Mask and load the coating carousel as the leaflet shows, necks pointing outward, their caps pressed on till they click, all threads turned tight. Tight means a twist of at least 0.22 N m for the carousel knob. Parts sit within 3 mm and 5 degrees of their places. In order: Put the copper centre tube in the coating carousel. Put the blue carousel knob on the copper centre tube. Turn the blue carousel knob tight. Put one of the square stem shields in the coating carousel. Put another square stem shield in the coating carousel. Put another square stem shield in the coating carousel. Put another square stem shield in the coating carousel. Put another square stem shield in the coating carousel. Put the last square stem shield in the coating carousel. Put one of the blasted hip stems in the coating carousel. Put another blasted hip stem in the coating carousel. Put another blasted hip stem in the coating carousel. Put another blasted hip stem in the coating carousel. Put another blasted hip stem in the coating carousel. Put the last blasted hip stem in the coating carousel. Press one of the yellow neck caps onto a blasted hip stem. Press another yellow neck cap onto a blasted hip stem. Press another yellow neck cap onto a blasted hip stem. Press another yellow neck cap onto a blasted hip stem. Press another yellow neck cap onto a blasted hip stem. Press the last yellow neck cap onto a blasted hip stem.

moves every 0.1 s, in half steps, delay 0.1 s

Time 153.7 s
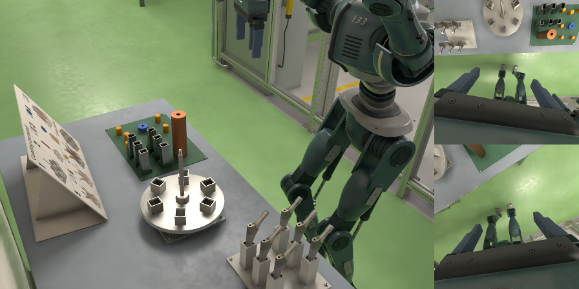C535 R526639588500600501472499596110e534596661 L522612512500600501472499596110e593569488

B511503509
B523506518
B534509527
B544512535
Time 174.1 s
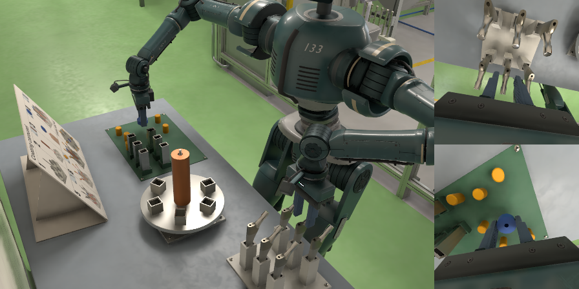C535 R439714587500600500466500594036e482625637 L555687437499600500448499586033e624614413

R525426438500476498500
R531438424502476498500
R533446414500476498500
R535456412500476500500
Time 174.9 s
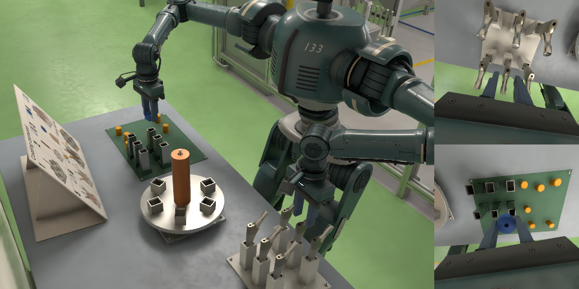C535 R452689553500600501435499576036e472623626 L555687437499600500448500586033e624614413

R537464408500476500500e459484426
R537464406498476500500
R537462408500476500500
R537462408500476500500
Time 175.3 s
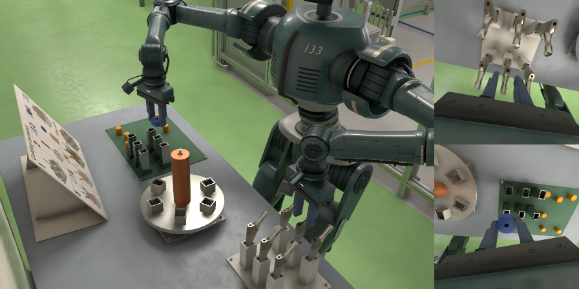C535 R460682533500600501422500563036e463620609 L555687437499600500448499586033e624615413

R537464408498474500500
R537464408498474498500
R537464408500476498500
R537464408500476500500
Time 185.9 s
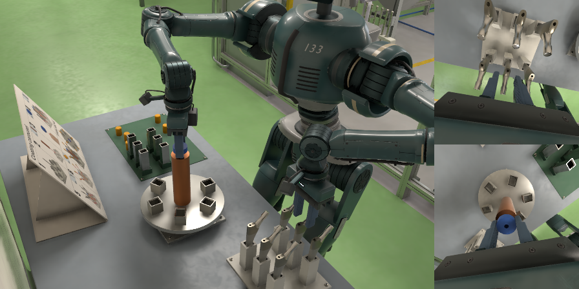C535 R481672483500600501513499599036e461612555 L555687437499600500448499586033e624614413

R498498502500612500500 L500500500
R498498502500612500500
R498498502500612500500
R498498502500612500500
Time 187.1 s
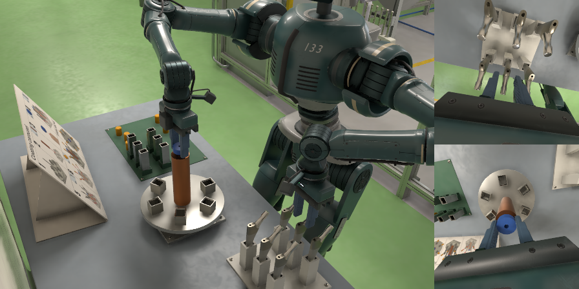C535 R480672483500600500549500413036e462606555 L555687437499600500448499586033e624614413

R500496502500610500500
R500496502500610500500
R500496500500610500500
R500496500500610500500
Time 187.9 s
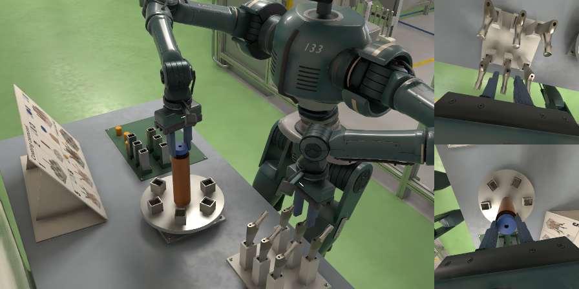C535 R480672483500600501421500439036e464600554 L555687437499600500448499586033e624614413

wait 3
R500494498
hold
hold
R500492498500500500511
hold
hold
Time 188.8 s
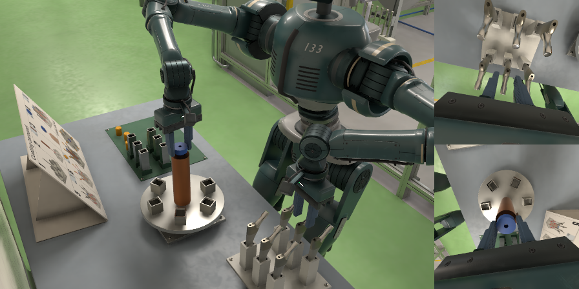C535 R480671483500600500420500439044e464600554 L555687437499600500448499586033e624614413

hold
R500504502500474500500
R500502502500430500500
R500500500500402500500
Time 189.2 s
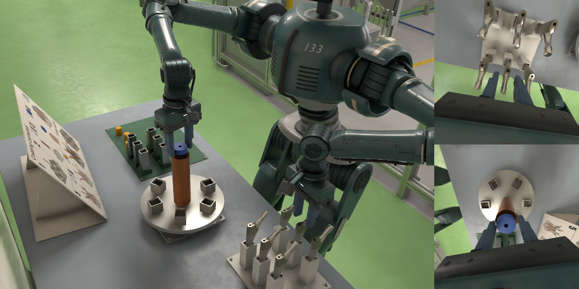C535 R480671483500600500431500428047e464600554 L555687437499600500448499586033e624614413

R500500500502392500500
R500500500500390500500e498510498
R500502500500390500500
R500500500500390500500
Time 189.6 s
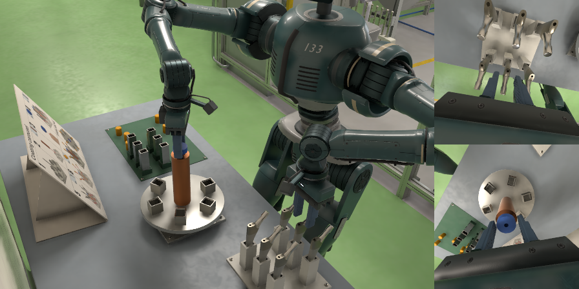C535 R480671483500600501504501400047e463603555 L555687437499600500448499586033e624614413

R500500500500390500500
R500500500500392500500
R500500500500390500500
R500500500500390500500e498506502
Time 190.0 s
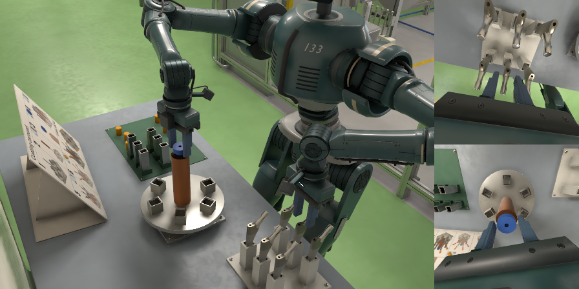C535 R480671483500600501577501436047e462606555 L555687437499600500448499586033e624614413

R500500500500392500500
R500500500500390500500
R500502500500390500500
R500500500500392500500
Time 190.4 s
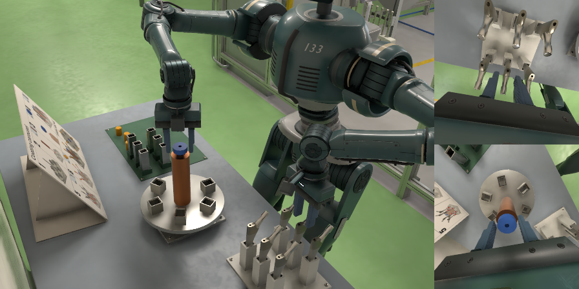C535 R480671483500600501599500515047e461608555 L555687437499600500448499586033e624614413

R500500502500392500500
R500500500500390500500e498504504
R500500500500390500500
R500500500500390500500
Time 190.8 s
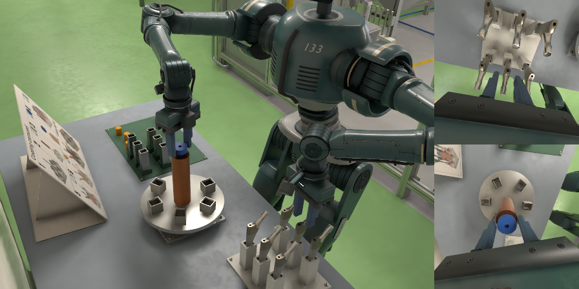C535 R480671483499600500556500583047e461610555 L555687437499600500448499586033e624614413

R500500500500392500500
R500500500500390500500
R500500500500390500500
R500500500500392500500e500502500
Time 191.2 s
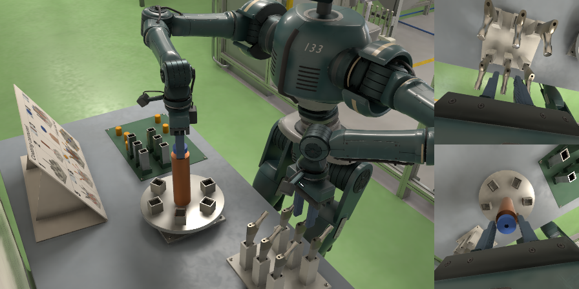C535 R480671483500600500477500597047e461613555 L555687437499600500448499586033e624614413

R500500500502390500500
R500500500502390500500
R500500500500390500500
R500500500500416500500
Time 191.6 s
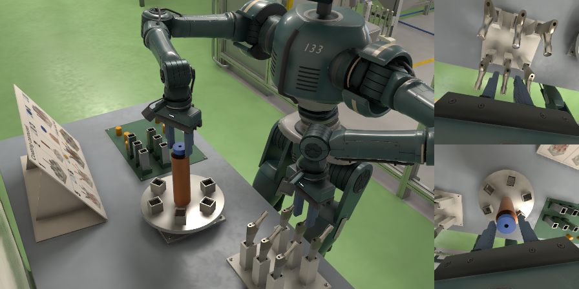C535 R480671483500600501412499548047e461614555 L555687437499600500448499586033e624614413

R500500500500460500500
hold
hold
R500500500500502500460
R500500500500502500460
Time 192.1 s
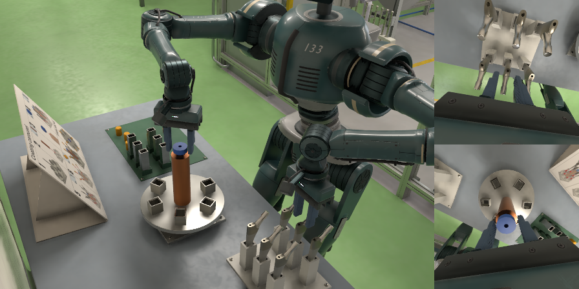C535 R480671483500600501402500521047e460615555 L555687437499600500448499586033e624614413

R500500500500500500460
R498500500500500500462
hold
hold
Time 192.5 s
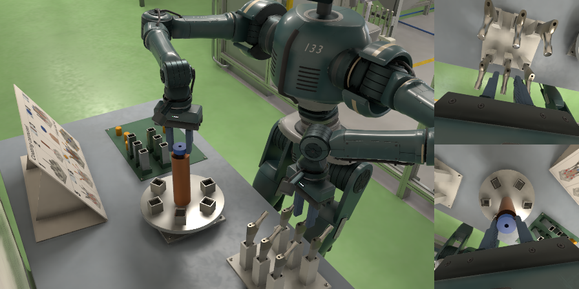C535 R480671483500600501402500522037e460615555 L555687437499600500448499586033e624614413

R498500500500524500500
R498500500500570500500
R498500500500600500500e502486498
R498500500500608500500
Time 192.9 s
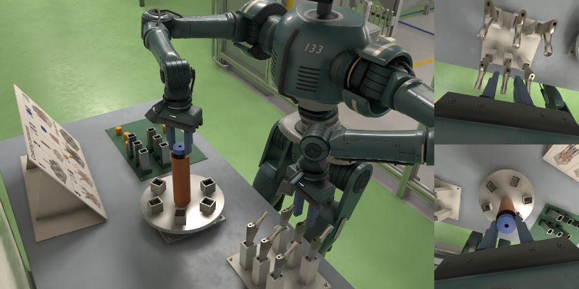C535 R480671483500600501415500553036e460615555 L555687437499600500448499586033e624614413

R498500500500612500500
R498500500500612500500
R498500500500610500500
R498500500500610500500
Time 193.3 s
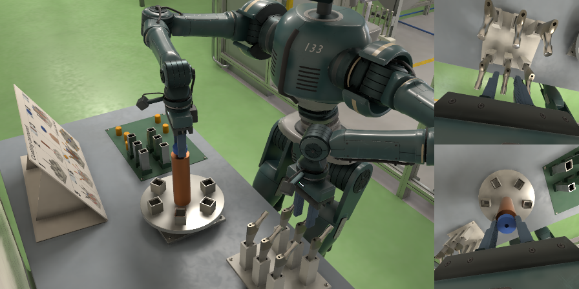C535 R480671483500600500482500598036e461612555 L555687437499600500448499586033e624614413

R498500500500610500500
R498500500500610500500e502486500
R498498500500612500500
R498498500500612500500
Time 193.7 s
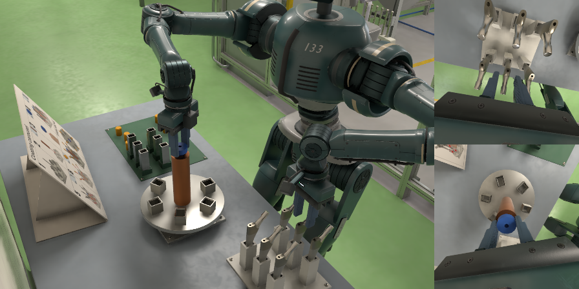C535 R480671483500600500561500580036e461611555 L555687437499600500448499586033e624614413

R498498500500610500500
R498498500500610500500
R498498500500610500500
R498498500500610500500e504484498
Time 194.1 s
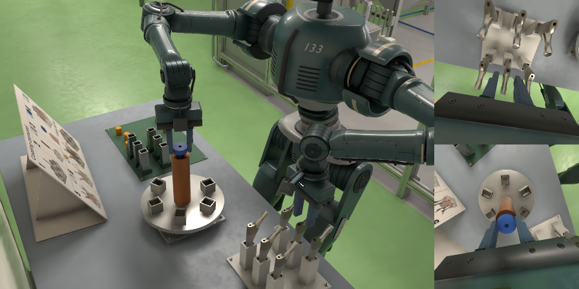C535 R480671483500600500600500509036e461609555 L555687437499600500448499586033e624614413

R498498500500610500500
R498498500500612500500
R498498500500612500500
R498498500500610500500
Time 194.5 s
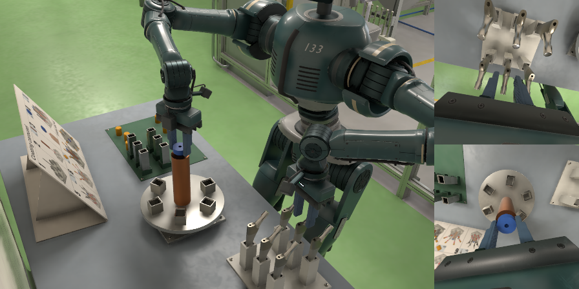C535 R480671483500600501573501432036e462606555 L555687437499600500448499586033e624614413

R498498500500610500500
R498498500500610500500e506480498
R498498500500612500500
R498498500500612500500
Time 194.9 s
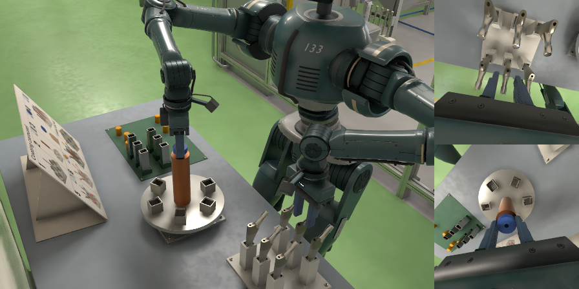C535 R480671483500600501500501400036e463604555 L555687437499600500448499586033e624614413

R498498500500610500500
R498498500500610500500
R498498500500586500500
R498498500500542500500
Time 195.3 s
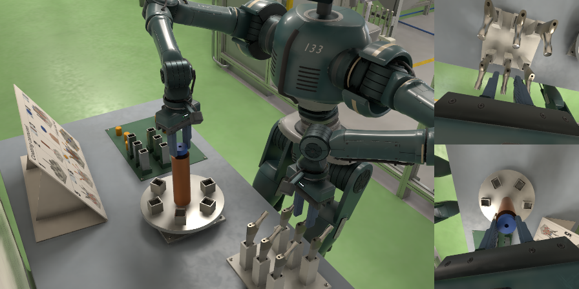C535 R480672483500600501427501431036e464601554 L555687437499600500448499586033e624614413

hold
hold
R498498500500500500510
hold
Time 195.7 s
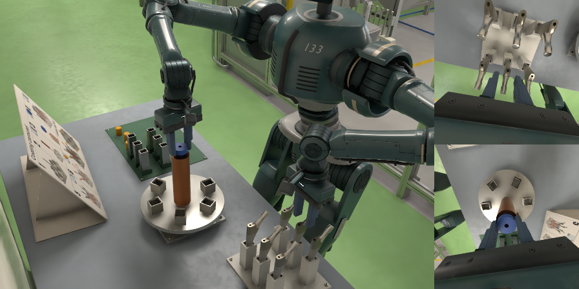C535 R480672483500600501421500439037e464600554 L555687437499600500448499586033e624614413

R500498500
hold
R502500500500492500500
R500500500500454500500
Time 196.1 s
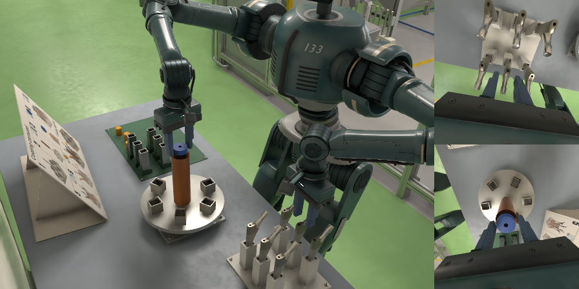C535 R480671483500600501421500439046e464600554 L555687437499600500448499586033e624614413

R500500500500412500500
R500500500500394500500
R500502500500392500500
R500500500500392500500e496510504
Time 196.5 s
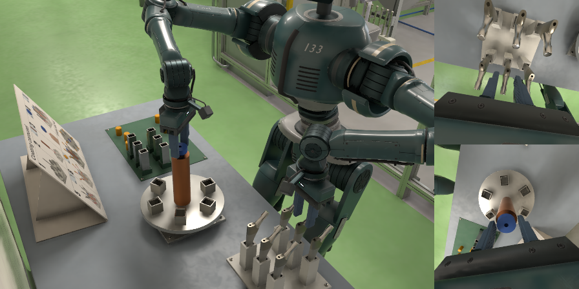C535 R480671483500600501474501403046e463602555 L555687437499600500448499586033e624614413

R500500500500390500500
R500500500500390500500
R500500500500390500500
R500500500500390500500
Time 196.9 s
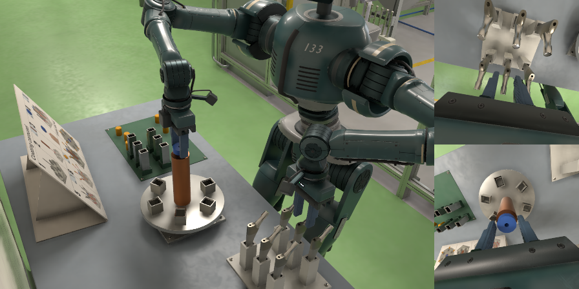C535 R480671483500600501554501416046e462605555 L555687437499600500448499586033e624614413

R500500500500390500500e498508500
R500500500500390500500
R500502500500392500500
R500502500500392500500
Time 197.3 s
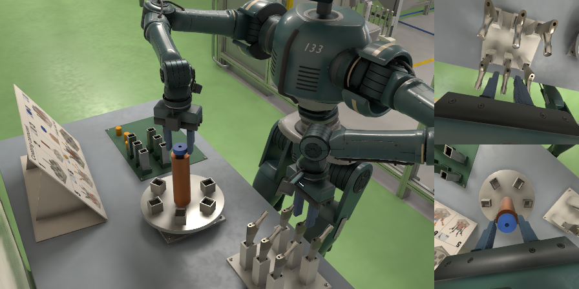C535 R480671483500600501599500483046e462608555 L555687437499600500448499586033e624614413

R500500500500390500500
R500500502500390500500e498504504
R500500500500392500500
R500500500500390500500
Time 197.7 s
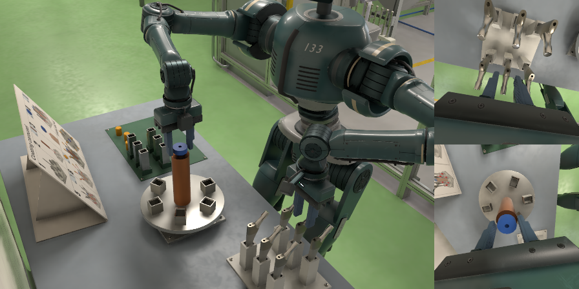C535 R480671483500600501579500561046e461610555 L555687437499600500448499586033e624614413

R500500500500390500500
R500500500500392500500
R500500500500392500500
R500500500500390500500e500502500
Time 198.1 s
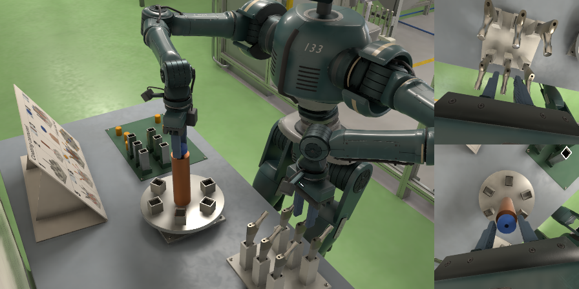C535 R480671483500600500508500600046e461612555 L555687437499600500448499586033e624614413

R500500500500390500500
R500500500500390500500
R500500500502392500500
R500500500502392500500
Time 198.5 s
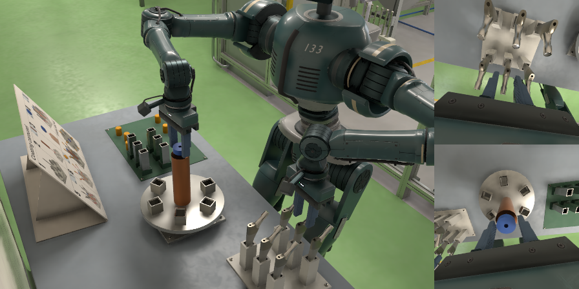C535 R480671483500600500431500573046e460613556 L555687437499600500448499586033e624614413

R500500500500398500500
R500500500500436500500
R500500500500478500500
hold
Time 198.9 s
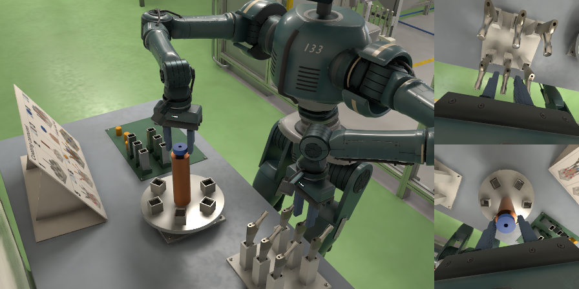C535 R480671483500600501402500522046e460615555 L555687437499600500448499586033e624614413

R500500500500500500460
R500500500500500500460
R500500500500502500460
R498500500500502500490
